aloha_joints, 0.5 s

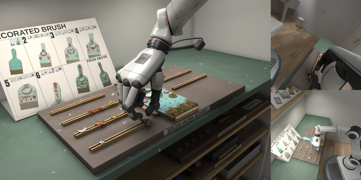R joints 45 22 99 4 103 -161, 459 -223 845, -1 12 -99, 30 95 11, 6, tips 24 47 155, 25 86 157, 9 62 105, -14 57 94, -30 56 84. Torso joints 369. Base. Camera 183 320 1205, 44 -80 -41, -89 -46 -4
[0.791, 0.391, 1.733, 0.077, 1.789, -2.814, 0.04, 0.024, 0.047, 0.155, 0.025, 0.086, 0.157, 0.009, 0.062, 0.105, -0.014, 0.057, 0.094, -0.030, 0.056, 0.084, 0.369, 0.000, 0.000, 0.000]

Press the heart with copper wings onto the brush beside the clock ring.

[0.790, 0.400, 1.749, 0.080, 1.765, -2.824, 0.04, 0.024, 0.046, 0.155, 0.025, 0.086, 0.157, 0.009, 0.061, 0.105, -0.014, 0.057, 0.094, -0.030, 0.056, 0.084, 0.369, 0.000, 0.000, 0.000]
